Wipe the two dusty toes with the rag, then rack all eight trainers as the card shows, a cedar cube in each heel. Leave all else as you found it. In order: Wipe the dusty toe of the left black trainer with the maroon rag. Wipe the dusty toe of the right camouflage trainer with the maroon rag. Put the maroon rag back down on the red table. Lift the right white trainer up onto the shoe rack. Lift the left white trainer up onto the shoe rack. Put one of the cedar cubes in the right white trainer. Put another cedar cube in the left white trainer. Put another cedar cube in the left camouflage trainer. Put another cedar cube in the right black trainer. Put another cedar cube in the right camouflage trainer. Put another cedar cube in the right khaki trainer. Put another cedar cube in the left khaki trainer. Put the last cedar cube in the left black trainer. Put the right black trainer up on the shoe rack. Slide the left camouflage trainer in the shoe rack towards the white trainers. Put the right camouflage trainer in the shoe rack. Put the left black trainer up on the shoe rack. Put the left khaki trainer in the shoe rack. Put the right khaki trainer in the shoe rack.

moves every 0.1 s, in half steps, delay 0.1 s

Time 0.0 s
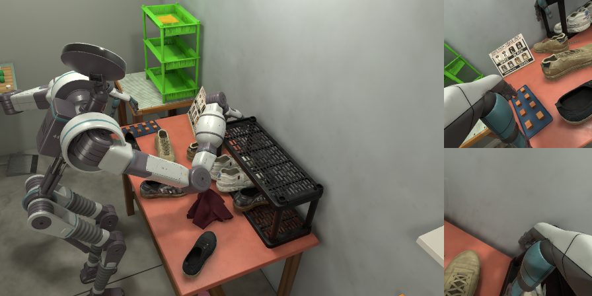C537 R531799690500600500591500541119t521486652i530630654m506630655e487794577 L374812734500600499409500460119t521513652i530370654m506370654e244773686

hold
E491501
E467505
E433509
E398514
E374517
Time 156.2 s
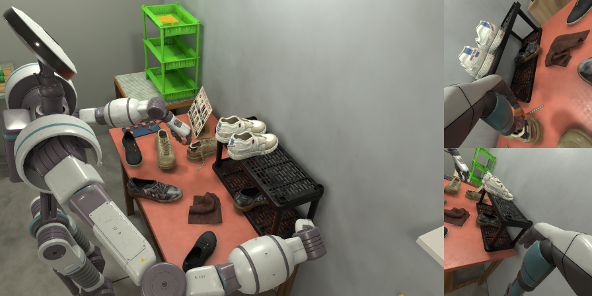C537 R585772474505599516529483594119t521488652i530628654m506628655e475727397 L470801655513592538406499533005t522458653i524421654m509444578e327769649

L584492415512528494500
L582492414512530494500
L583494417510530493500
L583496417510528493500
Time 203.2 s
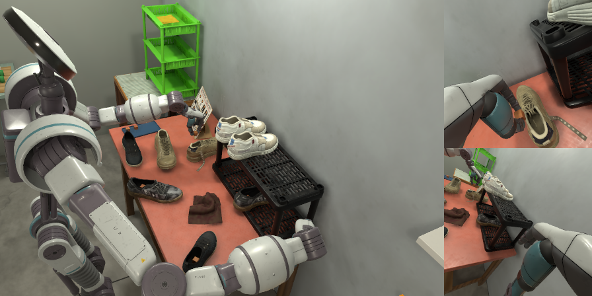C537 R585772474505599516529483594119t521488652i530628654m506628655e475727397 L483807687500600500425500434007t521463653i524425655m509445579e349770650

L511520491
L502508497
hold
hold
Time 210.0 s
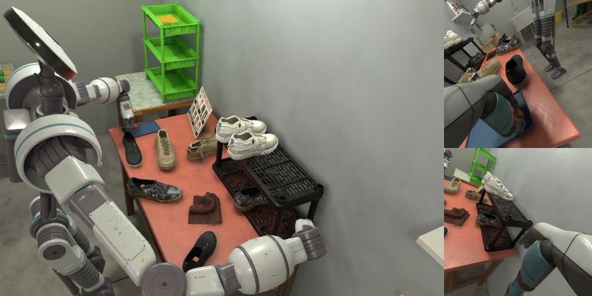C537 R585772474505598517529483594119t521488652i530628654m506628655e475727397 L376843739500600500449500586008t521461653i523420655m509446593e334746669

Lt501497499i501503499m500500499
Lt501493498i501508498m500500496
L500496500t501489497i501511497
L500478500m500500496
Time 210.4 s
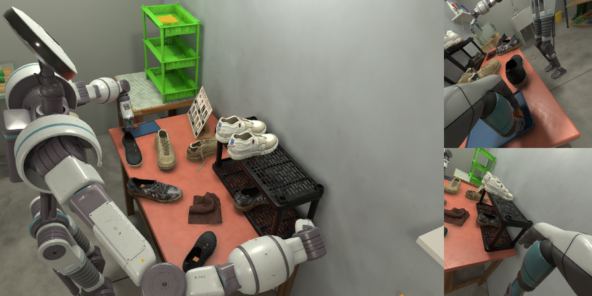C537 R585772474505598517529483594119t521488652i530628654m506628655e475727397 L376843739500600500449500586006t521460653i524421654m509446592e334746669

L503456500t501489497m500500496
L513432492500502500500m500500496
L530418482500504500500m500500496e440474504
L552418469500506500500m500500496
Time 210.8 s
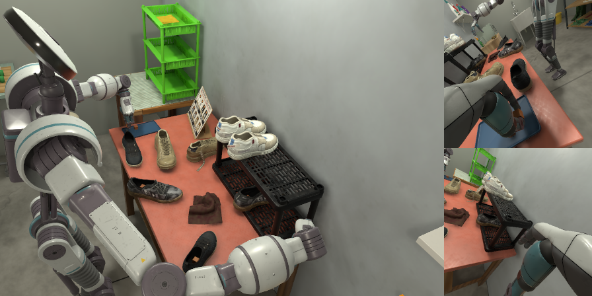C537 R585772474505598517529483594119t521488652i530628654m506628655e475727397 L377835739500600500449500586005t521460653i523422654m509446586e326744669

L569428459498508499500
L581438453498510499500m500500496
L584444452498510499500
L587446452498510499500
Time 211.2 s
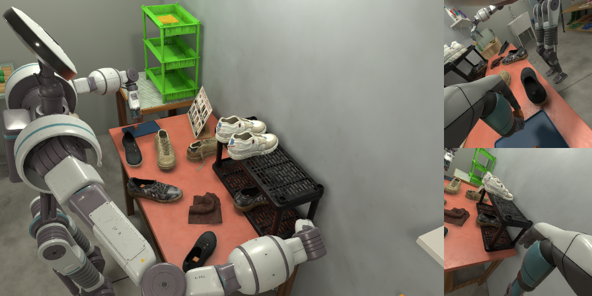C537 R585772474505598517529483594119t521488652i530628654m506628655e475727397 L392818729499600501455499589005t521460653i523422654m509446581e319740670

L588450450498510499500m500499498
L591456450498510499500
L592464448498510499500
L596476446498510499500
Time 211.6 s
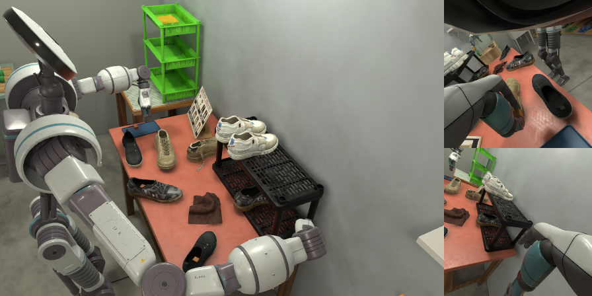C537 R585772474505598516529483594119t521488652i530628654m506628655e475727397 L407809720500600501461499592006t521460653i523422654m509445579e324741670

L596484446498510499500
L590500447498508499500
L581512453498506499500e552518493
L557524465e540516492
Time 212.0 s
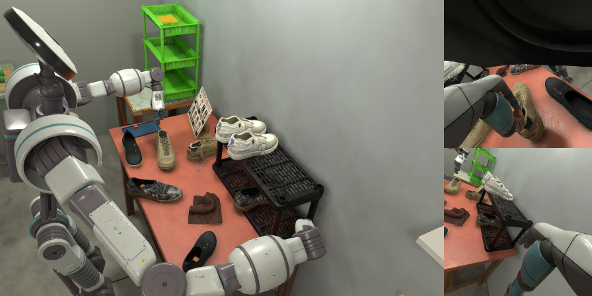C537 R585772474505599516529483594119t521488652i530628654m506628655e475727397 L429806708500600500467500595006t521460653i523422654m509445579e336745669

L533526482500502500500
L513518492501502498500
hold
hold
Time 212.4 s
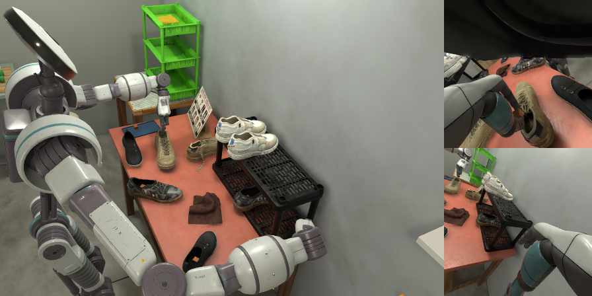C537 R585772474505598516529483594119t521488652i530628654m506628655e475727397 L435810704500600500469500595006t521460653i523422654m509445579e342748668

L500498500
L501504498
L499522494
L494540491
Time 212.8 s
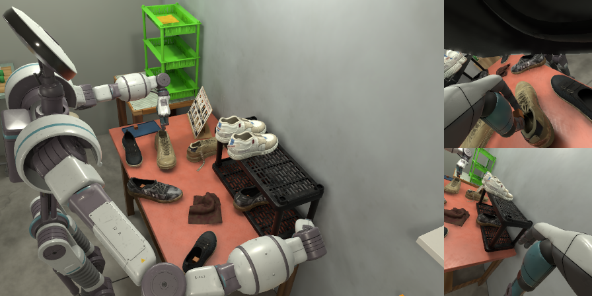C537 R585772474505598517529483594119t521488652i530628654m506628655e475727397 L435811704500600500469500595006t521460653i523422654m509445579e342748668

L495546494
L497540498t501493498i501507498
L500530500t500498499i500502499
L500522500t500501500i500499500
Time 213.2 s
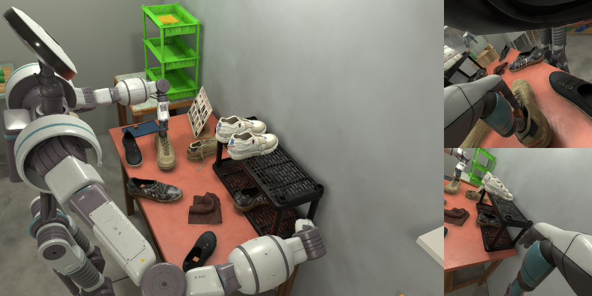C537 R585772474505598517529483594119t521488652i530628654m506628655e475727397 L434819703500600500469500595006t521460653i523422654m509445579e342751666

L500512500
Lt500501500i500499500
Lt500501500i500499500
L500500500t500502500i500498500
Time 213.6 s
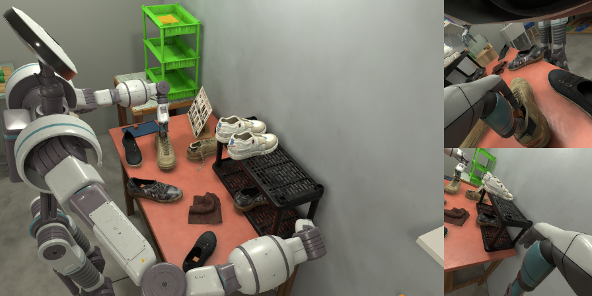C537 R585772474505598517529483594119t521488652i530628654m506628655e475727397 L434822703500600500469500595008t521461653i523421654m509445579e343752665

hold
hold
Li500501500
Li500502500
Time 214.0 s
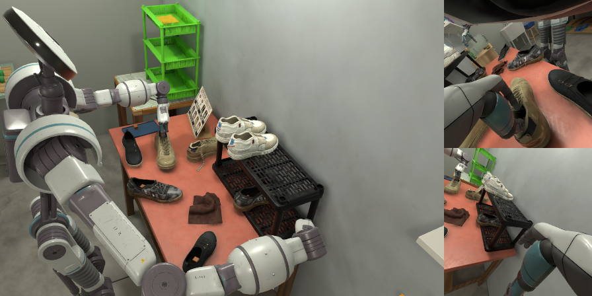C537 R585772474505598517529483594119t521488652i530628654m506628655e475727397 L434822703500600500469500595011t521463653i523419654m509445579e343752665

hold
hold
L500478500
L499454502500498500500i500499500
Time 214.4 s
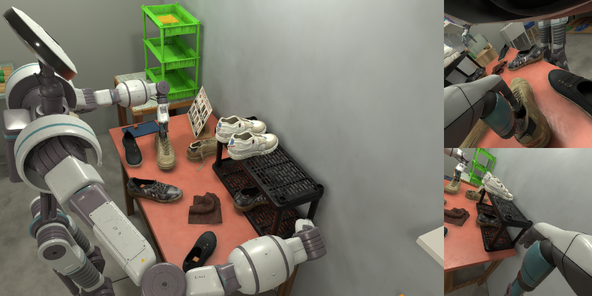C537 R585772474505598517529483594119t521488652i530628654m506628655e475727397 L434822703500600500469500595010t521463653i523421654m509445579e343752665

L495432506500490500500t500506500i499495500m500501505
L486430512499482502500i499494500m500502509
L475438521498472499500t500506500m500502509
L465452531498464499500m500500508
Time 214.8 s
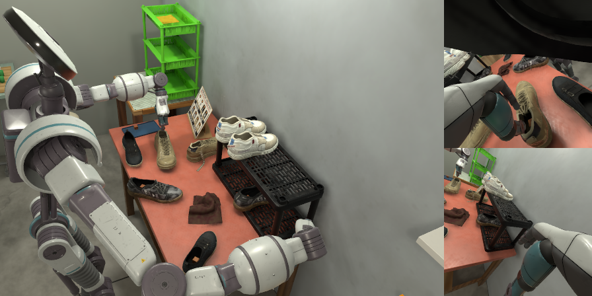C537 R585772474505598517529483594119t521488652i530628654m506628655e475727397 L433810704500600501463499593015t521467653i523417654m509446583e338748667

L457466538498460499500t501502501m500500503
L458474541500460500500m500500503
L458482541500462500500i500499500m499499503e439476503
L459488540500462500500
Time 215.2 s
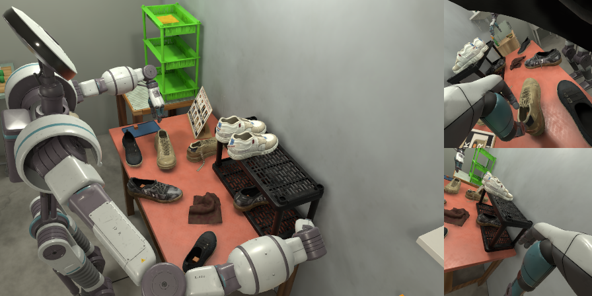C537 R585772474505598517529483594119t521488652i530628654m506628655e475727397 L424802712500600500437500578020t521471653i522414654m509447590e326745669

L459492540500460500500
L460498538498462499500
L460502538500462497500
L460504538501462498500
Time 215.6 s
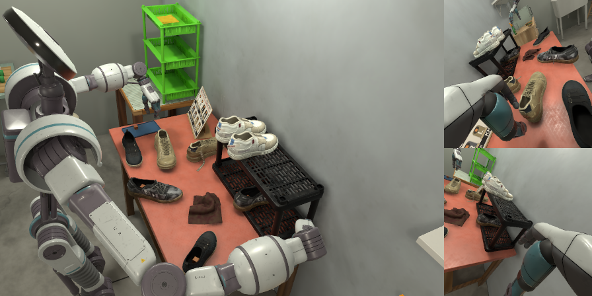C537 R585772474505598517529483594119t521488652i530628654m506628655e475727397 L416800720500600499418500558021t521471654i523413654m508446592e315741668

L461510536503460500500
L463512535500460500500
L463514535500462500500
L464516536500462500500
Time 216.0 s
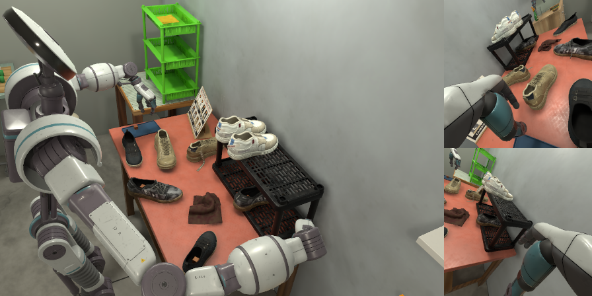C537 R585772474505598517529483594119t521488652i530628654m506628655e475727397 L408802728500600499405500533021t521471654i523413654m508446592e304739666

L465520534501462498500
L464524533501462498500e461494486
L464526533502462501500
L465528534502460501500
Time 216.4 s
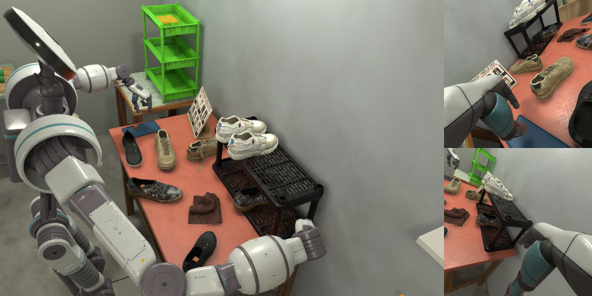C537 R585772474505598517529483594119t521488652i530628654m506628655e475727397 L401807735500600499400501506021t521471654i523413654m508446592e297738663

L467532533501460498500
L467536533501462498500
L466542530502462501500
L469544529502462501500
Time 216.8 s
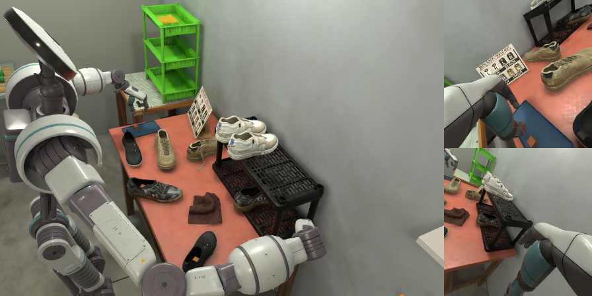C537 R585772474505598517529483594119t521488652i530628654m506628655e475727397 L394813742501600499402500479021t521471654i523413654m508446592e292738661

L471550526502462501500
L475552524502466501500
L484546515500474500500
L491536509501482498500
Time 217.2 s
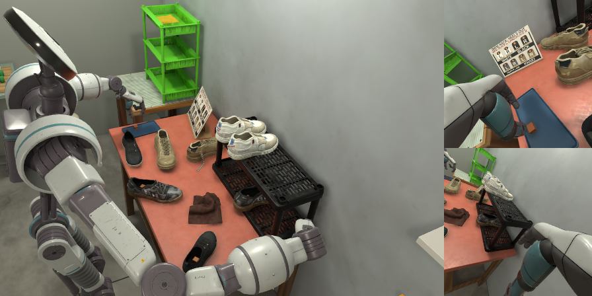C537 R585772474505598517529483594119t521488652i530628654m506628655e475727397 L389822746500600499410500457021t521471654i523413654m508446592e290741658

L498520503
L500508500502496501500
hold
hold
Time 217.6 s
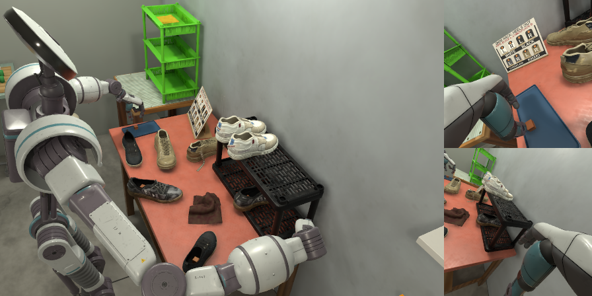C537 R585772474505598517529483594119t521488652i530628654m506628655e475727397 L388827748501600500414500449021t521471654i523413654m508446592e290743657

L497528498
L494554498
L495570496
L498560499t500497500
